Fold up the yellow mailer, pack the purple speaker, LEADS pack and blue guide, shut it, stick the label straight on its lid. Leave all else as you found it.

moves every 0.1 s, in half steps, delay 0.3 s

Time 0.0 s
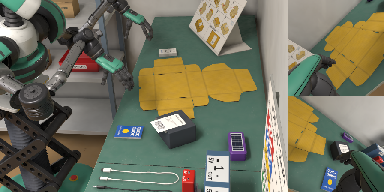C531 R456698602500600500595500469096t515488623i521606624m504606625r487607622l472604602e398669534 L476700712501600501405500532096t515512623i521394624m504394625r487393622l472396602e394706739

hold
B503502503
B510507511
B519515523
B527522532
B533526538
B535527540
B533525539
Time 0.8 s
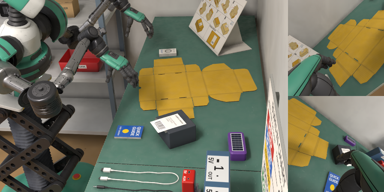C531 R463698608500600501596500473096t515488623i521606624m504606625r487607622l472604602e405669536 L478700718501600501404501528096t515512623i521394624m504394625r487393622l472396602e395706742

B527521533
B519515523
B510508512
hold
hold
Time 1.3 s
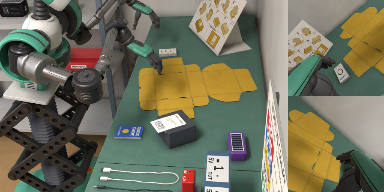C531 R485698631499600500599501485096t515488623i521606624m504606625r487607622l472604602e437669552 L487701742500600501401500516096t515512623i521394624m504394625r487393622l472396602e400706755

hold
hold
hold
L500500500
R496502502503500503500
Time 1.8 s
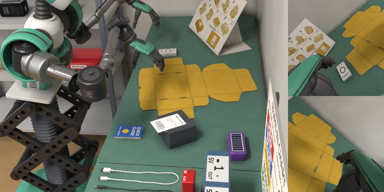C531 R487698633500600500599500486096t515488623i521606624m504606625r487607622l472604602e442669555 L486700744500600501401500514096t515512623i521394624m504394625r487393622l472396602e400706757

R493506507506500505500
R492512514512500511500e499504499
R488518522516500515500e497504497
R481522529523502519500e496506496
R475524536529504524500e496512496
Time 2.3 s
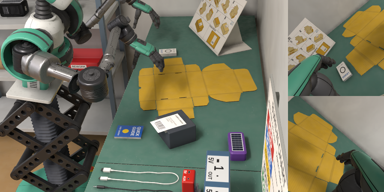C531 R486699635496600504599505486096t515488623i521606624m504606625r487607622l472604602e442670556 L486700744500600501401500514096t515512623i521394624m504394625r487393622l472396602e400706757

R471524541535506533500e494514495
R467520548540508537500e493516493
R461514554546510542500e493516493
R459506560551516547500e491520492
R460494561555520553500e488522492
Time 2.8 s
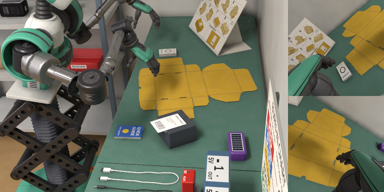C531 R479705645474592530594531487096t515488623i521606624m504606625r487607622l472604602e440673555 L486700744500600501401500514096t515512623i521394624m504394625r487393622l472396602e400706757

R464480562559526560500e488522492
R471466561561532567500e487524491
R485452557562538574500e487526491
R502436551566542579500e484526491
R523428540567548586500e481526491
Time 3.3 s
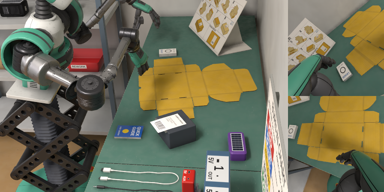C531 R468701663451547573567574497096t515488623i521606624m504606625r487607622l472604602e438678553 L486701744500600501401500514096t515512623i521394624m504394625r487393622l472396602e400706757

R545422525566552594500e481528491
R567418507566552596500e480530492
R583418490566552599500e480532492
R594416475569548602500e480532495
R597424459571544603500e480534498
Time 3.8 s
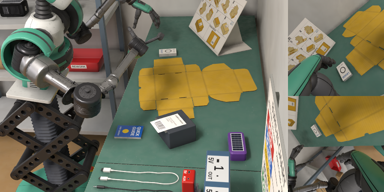C531 R475682672476476594511595528096t515488623i521606624m504606625r487607622l472604602e435683552 L486700744500600501401500514096t515512623i521394624m504394625r487393622l472396602e400706757

R601436444571540603500e479536499
R602460431568536606500e476536500
R600488424567534608500e475536501
R594516421564530608500e475536501
R583544422561526608500e473536503
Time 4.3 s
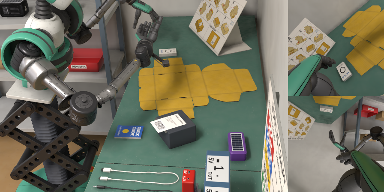C531 R502662662552439560463548580096t515488623i521606624m504606625r487607622l472604602e430690551 L486700744500600501401500514096t515512623i521394624m504394625r487393622l472396602e400706757

R569568425561522608500
R554584433558520608500e473532503
R537598439551518604500e476528500
R523604442541516600500e480518495
R513606436529518595500e483508489
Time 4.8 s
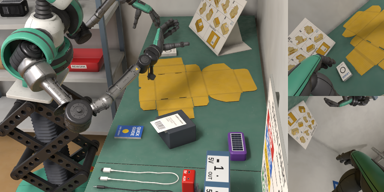C531 R526676639598502519483460590096t515488623i521606624m504606625r487607622l472604602e423699551 L486700744500600501401500514096t515512623i521394624m504394625r487393622l472396602e400706757

R504598428515518587500e488496484
R493588422502514578500e492486479
R483570421494510568500e495478476
R473552426493506561500e498474476
R465542432491504557500e499474477
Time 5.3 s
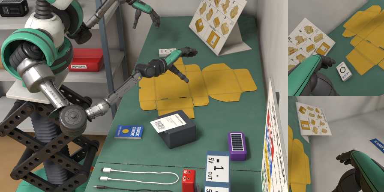C531 R528702624575564514532446578096t515488623i521606624m504606625r487607622l472604602e420701549 L486700744500600501401500514096t515512623i521394624m504394625r487393622l472396602e400706757

R458530442494500551500e499476480
R456518451496496545500e498478482
R456512457496496540500e498480485
R457504464497494535500
R462500470498494528500
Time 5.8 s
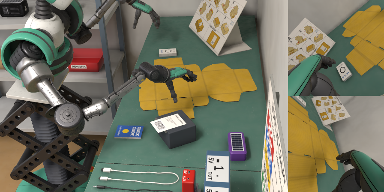C531 R517715606532594507556475579096t515488623i521606624m504606625r487607622l472604602e419694542 L486700744500600501401500514096t515512623i521394624m504394625r487393622l472396602e400706757

R468498476500494524500
R474498481499496518500
R482496487499498513500
R488498492500498508500
hold
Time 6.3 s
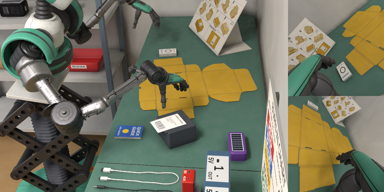C531 R507716599510599507557489581096t515488623i521606624m504606625r487607622l472604602e418691539 L486700744500600501401500514096t515512623i521394624m504394625r487393622l472396602e400706757

hold
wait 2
Li498500500m500512501r500507501l500501500
Li496500500m500543488r500533498l502518507
Li495500500m501559464r502562474l505549500
Lm502545454r502556453l507563475
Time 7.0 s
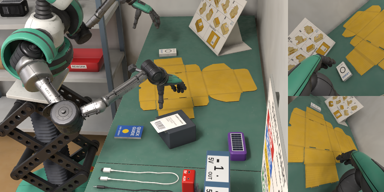C531 R505716598505600507556491582096t515488623i521606624m504606625r487607622l472604602e418690539 L486700744500600501401500514096t515512623i521394624m504394625r487393622l472396602e400706757

Li498500500m502521465r503532452l505545455
Ll503517458
Lm501502493l500501479
Lm500500495l501500496
Rm500499500 Lr501500498l501500498
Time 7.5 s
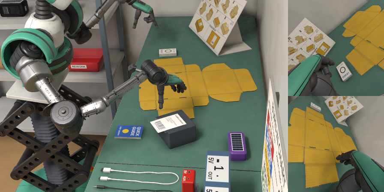C531 R505716598505600507556491582096t515488623i521606624m504606625r487607622l472604602e418690539 L486700744500600501401500514071t515512623i516396624m506456580r490460575l478462573e400706757

Ri498500500m500488501r500493501l500499501 Lr501500498
Ri496500500m500457488r500467498l502482507 Lr500500498
Ri495500500m501442464r502438474l505451500 Lr500500498
Rm502455454r502445453l507437474
Ri498500500m502479465r503468451l505456454
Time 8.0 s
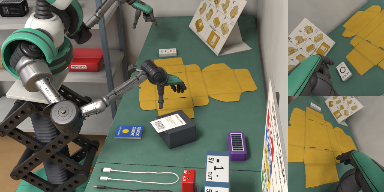C531 R505716598505600507556491582096t515488623i520606624m504599626r488603622l472603603e418690539 L486700744500600501401500514072t515512623i516395624m506456574r491461569l479462560e400706757

Rm501495485l503483458 Lr500499499
Rm501498493r500499491
Rm500500495r500500498l501500497
R500508500t500505501i500495501r500501496l500500498 L507514495499510499500t500495501i500504501r500500499
R500526500t500510501i500490501 L524546486497532497500t500490501i500510501
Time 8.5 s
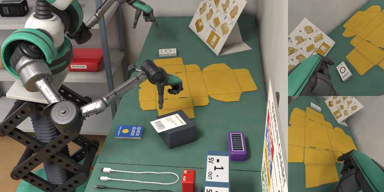C531 R505716598505600507557491582072t515488623i516605624m506544579r490539570l478539563e418690539 L486700744500600501401500514072t515512623i516395624m506456574r490460567l479462560e400706757

R499542501t500512501i500489501 L537576480496550496500t500489501i500511501
R500550500t500511500i499487496 L544588476497556494500t500489500i499513497
R500550500t500511494i500486488 L544588476495558493500t500489495i499513489
R500548500t500512487i501486483 L544586476495558493500t500488488i501514483
R500548500499502499500t501513487i500493493 L543588477495558493500t501487486i501508491l500499499
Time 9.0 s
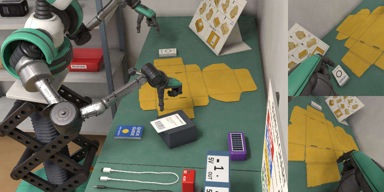C531 R505720598505600507557491582058t515497624i516596625m506544574r490540566l478539560e417692539 L490708742502600499405502533058t515503624i516404625m506456574r490460566l479462560e400708756

R500548500t500513496i500492499m500500498r500500498l501501498 L543588477495558493500t500488496i501508500m500500498r500499498l500499498
R499540499t500501496i500500497m500499500r501500500l501500500 L536572482495548493500t499500496i500500497m500501500r499500500l500499500
R499522501t499503497i500498498l501500500 L521538489t500498497i500502498m500501500
Rt500509494i501492497m500500498r500500498l500500498 Lt501490494i501508496m500500498r500500498l500500499
Rt500499497i500502499m500501500r499500500l500500501 L500500500500500500500t500500497i499498500m500499500r500500501l500501500
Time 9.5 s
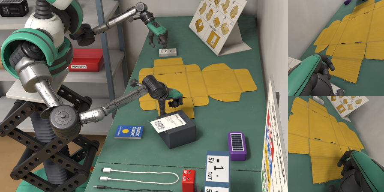C531 R505734598505600507557492582027t516518613i516576613m506544573r490540565l479539559e415696541 L502733734504600494437508577028t516483613i516423614m506456573r490460565l479461559e409708753

Rt500501501i500497498m500500499r499500499l500500499 Lt500497500i500503498m500499499r500500499l500500499
Rt500493499i499507498m500500502r500500502l500500502 Lt500506498i500494498m500500502r500500502l500500501
R500502500i500504499 L500500500t500504498i500497498r500500501
R497520500500498500500 L497516494
R496540502 L494532489
